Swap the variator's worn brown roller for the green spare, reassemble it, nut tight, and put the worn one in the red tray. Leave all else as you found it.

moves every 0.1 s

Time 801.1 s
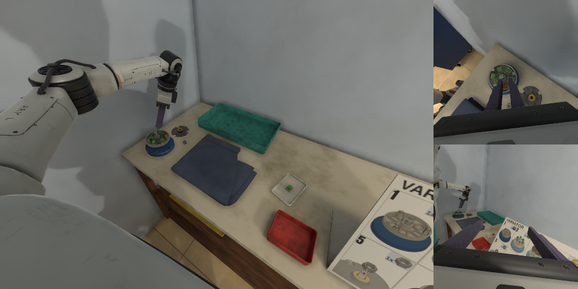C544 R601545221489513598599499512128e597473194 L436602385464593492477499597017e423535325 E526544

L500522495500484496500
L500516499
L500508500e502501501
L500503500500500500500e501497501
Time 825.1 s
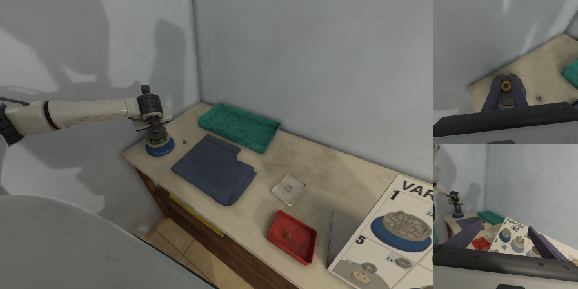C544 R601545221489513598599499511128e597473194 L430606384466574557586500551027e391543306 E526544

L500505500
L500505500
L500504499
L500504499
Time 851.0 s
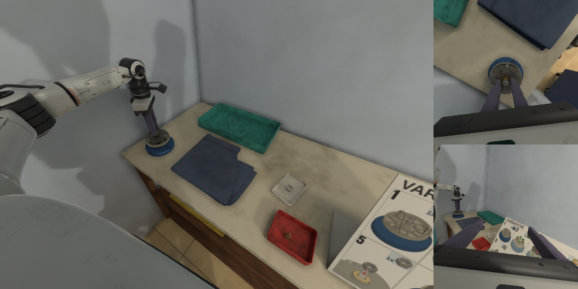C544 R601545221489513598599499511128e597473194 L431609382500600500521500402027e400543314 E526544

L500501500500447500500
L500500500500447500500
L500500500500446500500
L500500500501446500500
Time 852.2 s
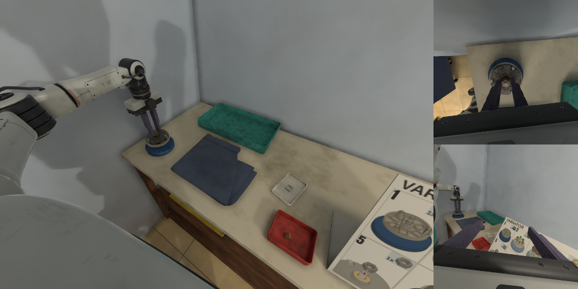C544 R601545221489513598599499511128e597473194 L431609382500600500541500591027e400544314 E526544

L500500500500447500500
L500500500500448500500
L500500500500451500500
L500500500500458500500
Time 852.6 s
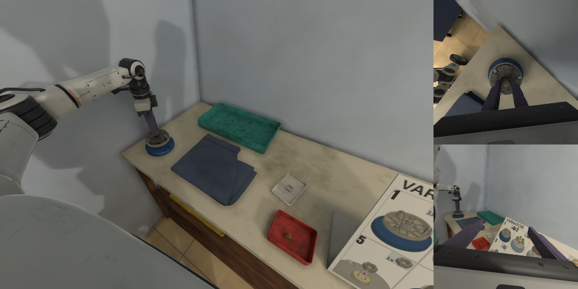C544 R601545221489513598599499511128e597473194 L431609382500600500466500594027e400544314 E526544

L500500500500476500500
hold
L500500500500499500500
L500500500500500500480
hold
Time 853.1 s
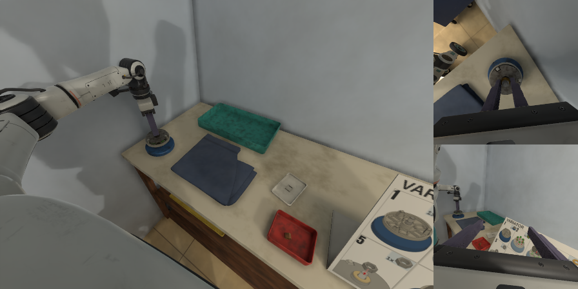C544 R601545221489513598599499511128e597473194 L431609382500600500453500588027e400544314 E526544

hold
hold
hold
hold
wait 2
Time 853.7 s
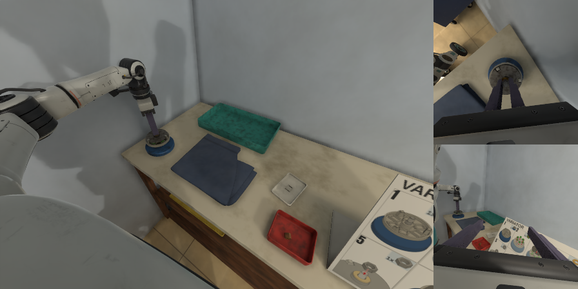C544 R601545221489513598599499511128e597473194 L431609382500600500453500588018e400544314 E526544

L500500500500518500500
L500500500500537500500
L500500500500546500500
L500500500500551500500
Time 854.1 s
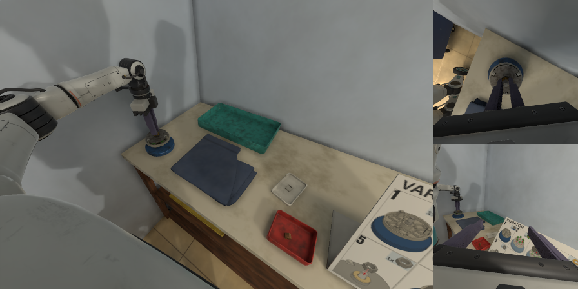C544 R601545221489513598599499511128e597473194 L431609382500600500508500600018e400544314 E526544

L500500500500554500500
L500500500500554500500
L500500500500554500500
L500500500500554500500
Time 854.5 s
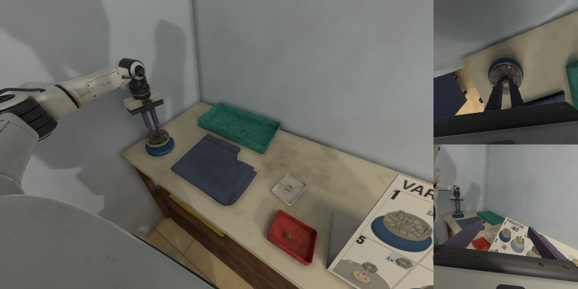C544 R601545221489513598599499511128e597473194 L431609382500600500580500561018e400544313 E526544

L500500500500554500500e500495501
L500500500500554500500
L500500499500554500500
L500500499500554500500
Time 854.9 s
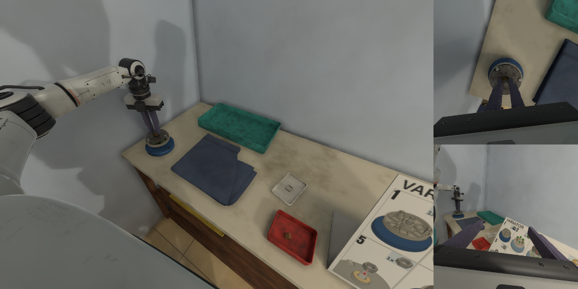C544 R601545221489513598599499511128e597473194 L431609382500600500598500482018e400543313 E526544

L500500499500554500500
L499500500500553500500
L499500500500553500500
L499500500500554500500
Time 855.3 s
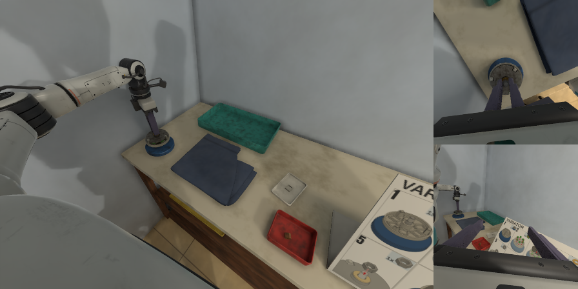C544 R601545221489513598599499511128e597473194 L431609382500600500553500415018e400543314 E526544

L499500500500554500500
L499500500500554500500
L499500500500554500500
L499500500500554500500
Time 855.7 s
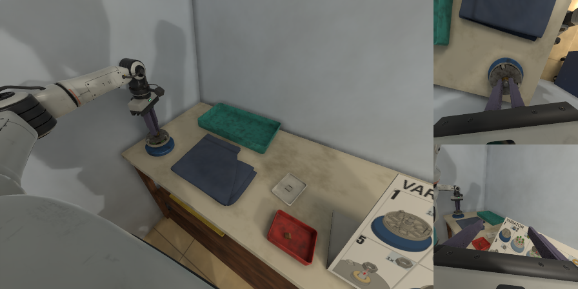C544 R601545221489513598599499511128e597473194 L431609382500600500472500404018e400543314 E526544

L499500500500554500500
L499500500501554500500
L499500500501554500500
L499500501500553500500e500496500
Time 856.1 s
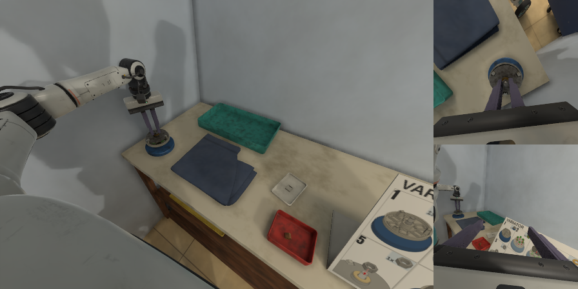C544 R601545221489513598599499511128e597473194 L431609382500600500410500456018e400543314 E526544

L499500501500548500500
L499500501500541500510
L499500501500524500509
L499500501501508500500
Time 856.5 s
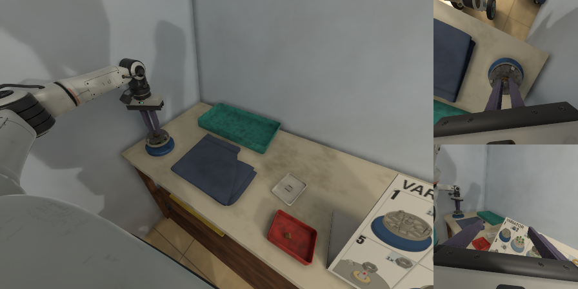C544 R601545221489513598599499511128e597473194 L431609382500600500400500504027e400542314 E526544

hold
L501500500500497500500
L501500500500482500500
L501500500500465500500
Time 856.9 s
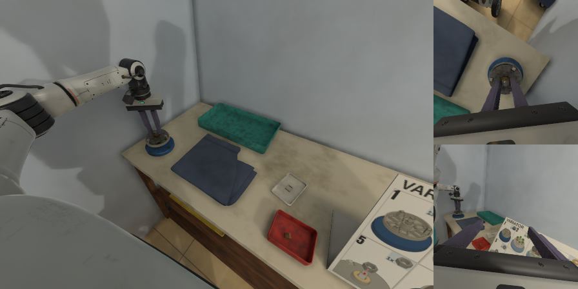C544 R601545221489513598599499511128e597473194 L431609382500600500401500485027e400542314 E526544

L500500500500454500500
L500500500500448500500
L500500500500446500500
L500500500500446500500
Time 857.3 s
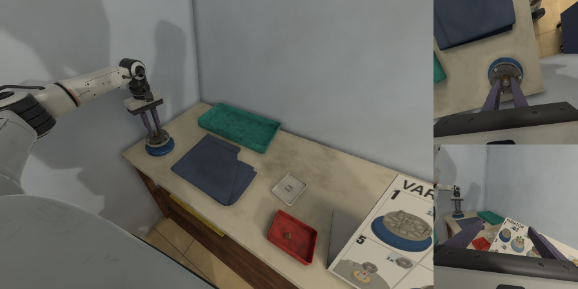C544 R601545221489513598599499511128e597473194 L431609382499600500442500419027e400543314 E526544

L500500500500446500500
L500500500500446499500
L500500500500447499500
L500500499500447500500e499496500
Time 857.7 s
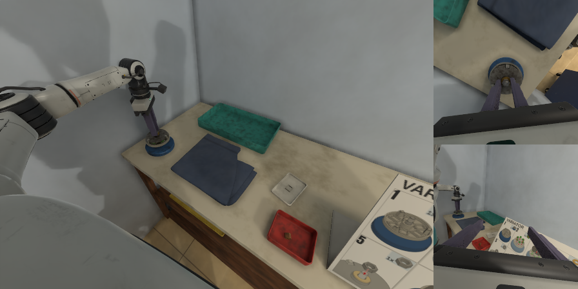C544 R601545221489513598599499511128e597473194 L431610382500600500521500402027e400544314 E526544

L500500499500446500500
L500500500500446500500
L500500500500446500500
L501500500500446500500
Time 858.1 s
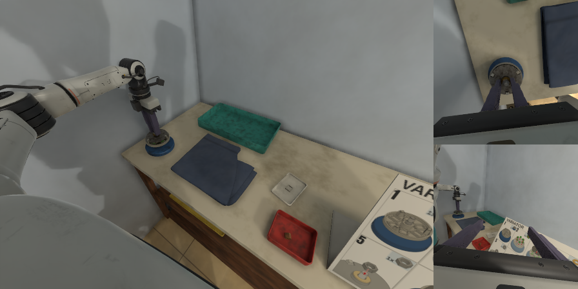C544 R601545221489513598599499511128e597473194 L431609382500600500587500450027e400543314 E526544

L500500500500446500500
L500500500500446500500
L500500500500446500500
L500500500500446500500
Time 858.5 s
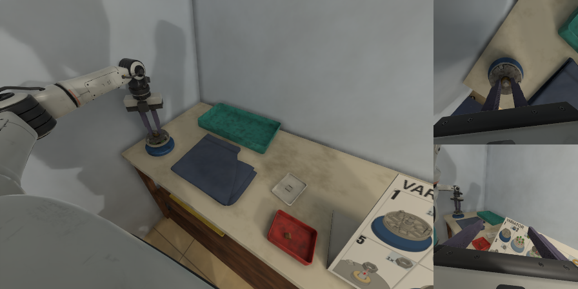C544 R601545221489513598599499511128e597473194 L431609382500600500595500531027e400544314 E526544

L500500500500446500500
L500500500500447501500
L500500500500447500500
L500500500500446500500
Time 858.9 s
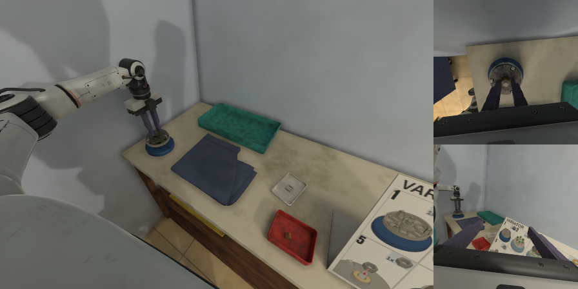C544 R601545221489513598599499511128e597473194 L431609382500600500542500591027e400544313 E526544

L499500500500446500500
L500500500500447500500e501497502
L500500500500451500500
L500500500500459500500
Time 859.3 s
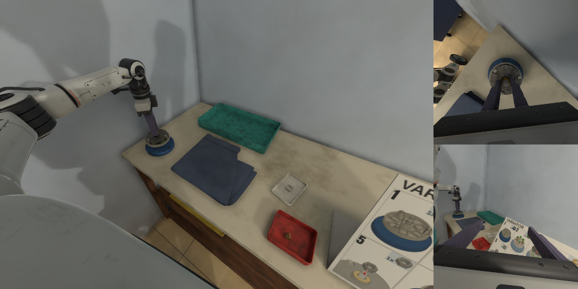C544 R601545221489513598599499511128e597473194 L431609382500600500466500594027e400544314 E526544

L500501500500476500500
L500500500500492500500
hold
L500500500500500500480
hold
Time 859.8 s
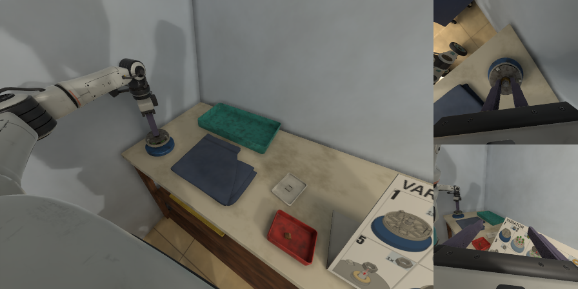C544 R601545221489513598599499511128e597473194 L431610382500600500453499588027e400544313 E526544

L500500500
hold
hold
hold
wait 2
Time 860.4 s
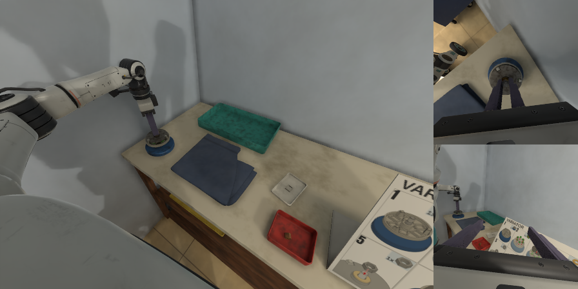C544 R601545221489513598599499511128e597473194 L431610382500600500453500588018e400544314 E526544

L500500500500516500500
L500500500500533500500
L500500500500543500500
L500500500500550500500
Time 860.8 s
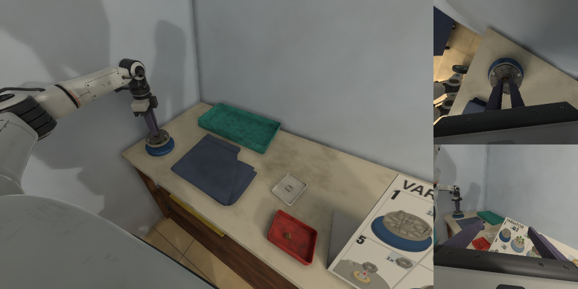C544 R601545221489513598599499511128e597473194 L431610382500600500504500600018e400544313 E526544

L500500500500553500500
L500500500500554500500
L500500500500554500500
L500500500500554500500
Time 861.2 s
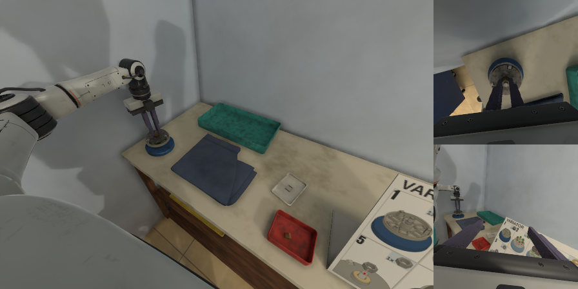C544 R601545221489513598599499511128e597473194 L431610382500600500577500564018e400544314 E526544

L500500500500554500500
L500500500500554500500
L500500500500554500500
L500500499500554500500
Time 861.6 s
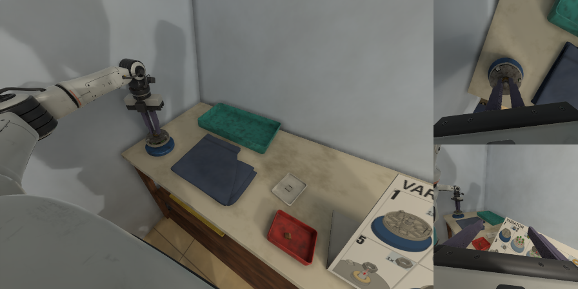C544 R601545221489513598599499511128e597473194 L431610382500600500599500486018e400544314 E526544

L500500499500554500500
L499500500500554500500e500495501
L499500500500554500500
L499500500500553500500
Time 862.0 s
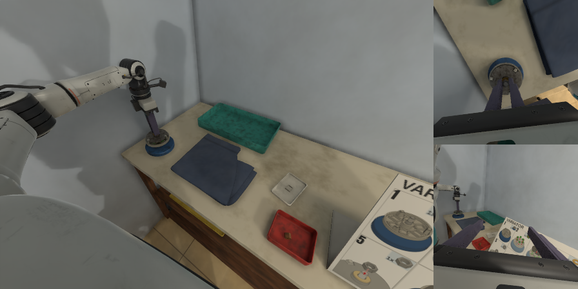C544 R601545221489513598599499511128e597473194 L431610382500600500556500417018e400543314 E526544

L499500500500553500500
L499500500500554500500
L499500500500554500500
L499500500500553500500
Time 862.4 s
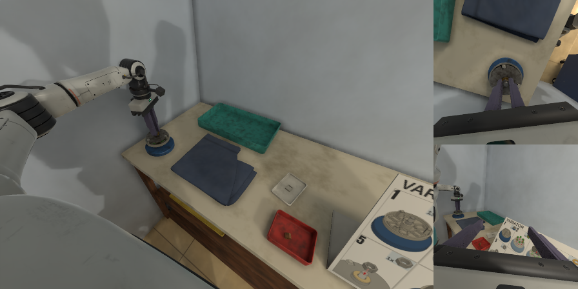C544 R601545221489513598599499511128e597473194 L431610382500600500477500403018e400543314 E526544

L499500500500546500500
L499500500500539500500
L499500500500536500500
L499500500500535500500
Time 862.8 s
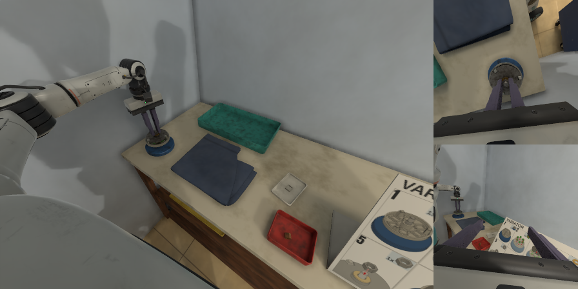C544 R601545221489513598599499511128e597473194 L431610382500600500426500433018e400543314 E526544

L499500501500534500500
L499500501500534500500
L499500501501535500500
L499500501501533500500
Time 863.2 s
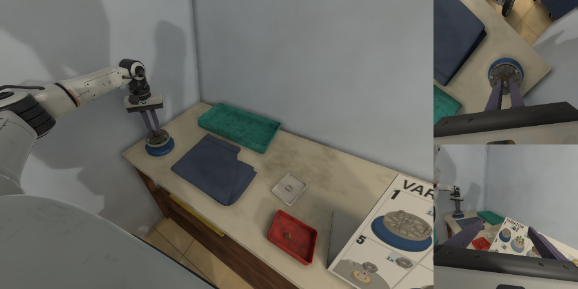C544 R601545221489513598599499511128e597473194 L431610382500600500403500477018e400543314 E526544

L499500500500521500500
hold
hold
L500500500500511501500
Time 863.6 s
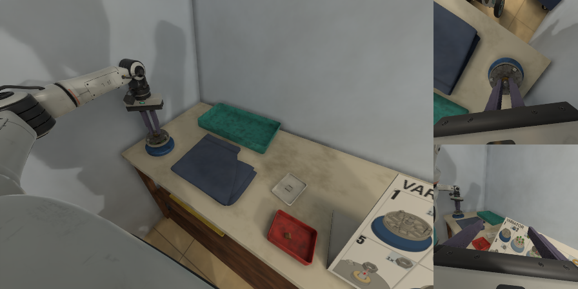C544 R601545221489513598599499511128e597473194 L431610382500600500401500490018e400543314 E526544

L500500500500518501500
L500500500500513500500
L499500500500506500500
hold
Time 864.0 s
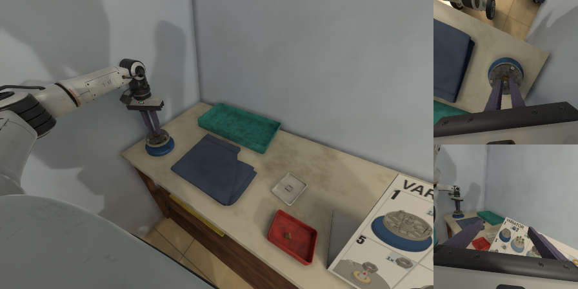C544 R601545221489513598599499511128e597473194 L431610382500600500400500504019e400543314 E526544

hold
L500500500500502500515
hold
hold
hold
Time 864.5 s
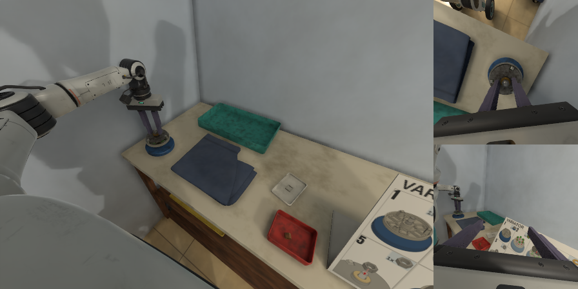C544 R601545221489513598599499511128e597473194 L431610382500600500400500505034e400543314 E526544

hold
hold
L500495500
L500488500
L501481500500493497500
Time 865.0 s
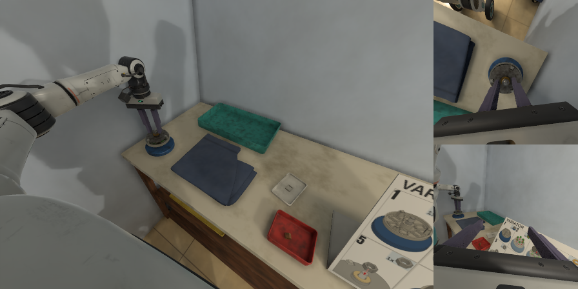C544 R601545221489513598599499511128e597473194 L431607382500600500400500506034e400542314 E526544

L504476500501480491500
L510477500500470485504
L519485500499463481500e485497489
L525492501497459479507e483498486
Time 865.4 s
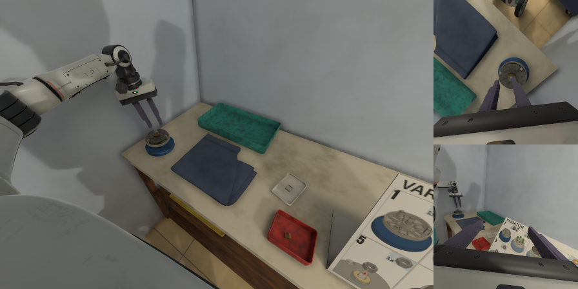C544 R601545221489513598599499511128e597473194 L436598382520598504409520464034e395541310 E526544

L527493500494459479500
L528493500491460478500
L528494500489460478500
L527494500487460478509
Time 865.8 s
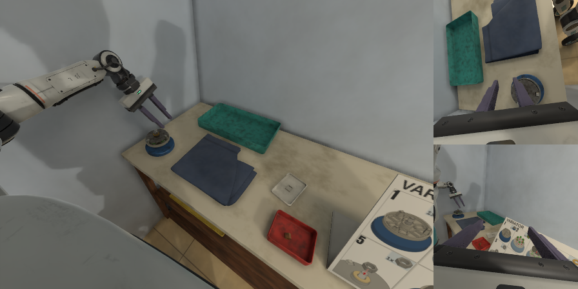C544 R601545221489513598599499512128e597473194 L448596382545588514458535416041e389541304 E526544

L527493501486462477500
L527492501484464476500
L526493501482466476500
L521494500484472480500
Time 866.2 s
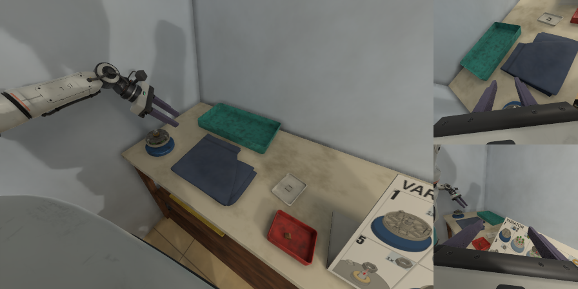C544 R601545221489513598599499511128e597473194 L460592383563573525521515403050e384542299 E526544

L514496500489481486500
L508498500494489492500
hold
L500500500500499499500
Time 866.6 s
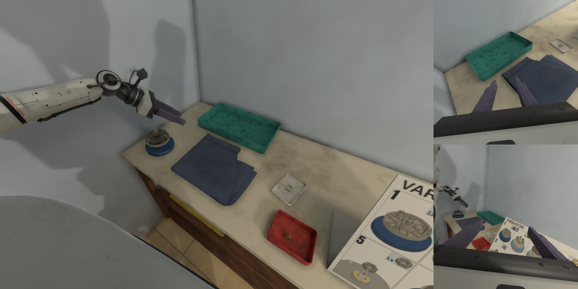C544 R601545221489513598599499511128e597473194 L464591383568567530540500408050e383541297 E526544

hold
hold
L500500500
hold
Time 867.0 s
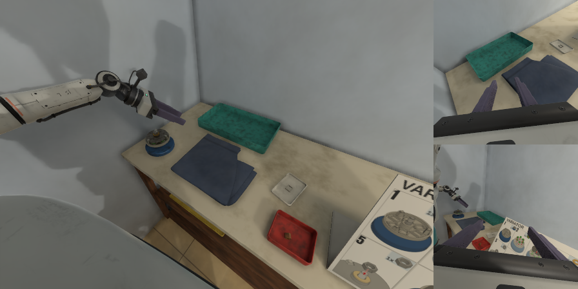C544 R601545221489513598599499511128e597473194 L464591383568567530541500409050e382541296 E526544

hold
hold
hold
hold
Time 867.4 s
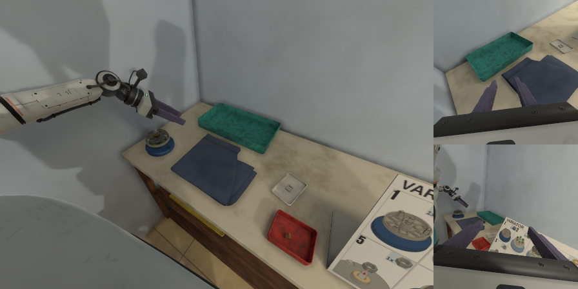C544 R601545221489513598599499511128e597473194 L464591383568567530541500409050e382541297 E526544

done
